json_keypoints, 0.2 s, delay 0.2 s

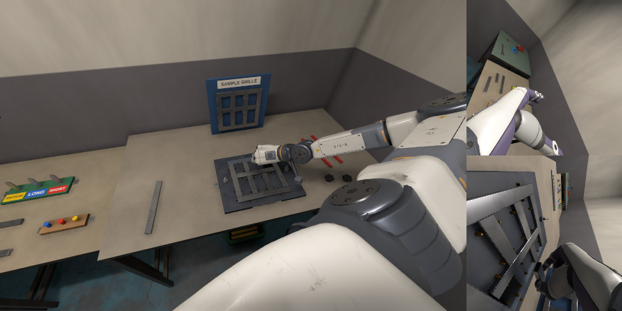R 453 -438 71, 65 -30 -70, 41 91 -1, 10, tips 15 29 124, 15 63 126, 7 44 65, -10 42 58, -22 41 53. L 572 183 463, 85 -51 -10, -48 -85 20, 96, tips 15 12 123, 21 -106 124, 4 -106 125, -13 -107 122, -28 -104 102. Base. Head -37 48. Camera 113 -47 645, 54 -40 -74, -60 -80 0
{"right": {"points": [375.5, -402.1, 155.2, 446.8, -451.5, 70.9, 459.1, -424.3, 70.7], "thumb": [15.1, 28.8, 124.4], "index": [15.1, 63.1, 125.6], "middle": [6.7, 44.2, 65.1], "ring": [-10.1, 42.0, 58.2], "little": [-21.9, 41.0, 52.8]}, "left": {"points": [469.8, 244.0, 474.9, 544.1, 133.3, 474.0, 600.4, 232.1, 451.0], "thumb": [15.0, 12.0, 123.1], "index": [21.1, -105.6, 124.2], "middle": [4.0, -106.2, 125.3], "ring": [-12.6, -106.9, 121.5], "little": [-28.1, -104.4, 102.2]}, "base": [0.0, 0.0, 0.000], "head": [-0.641, 0.836]}

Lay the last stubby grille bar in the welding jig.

{"right": {"points": [367.9, -412.7, 131.7, 442.0, -456.4, 47.4, 449.9, -438.0, 47.3], "thumb": [15.1, 35.8, 122.4], "index": [16.1, 56.1, 123.6], "middle": [6.6, 44.3, 64.9], "ring": [-10.1, 42.1, 58.3], "little": [-21.6, 40.8, 52.5]}, "left": {"points": [469.8, 243.8, 474.9, 544.1, 133.2, 474.1, 600.4, 232.0, 451.0]}, "base": [-0.1, 0.1, 0.000], "head": [-0.639, 0.836]}
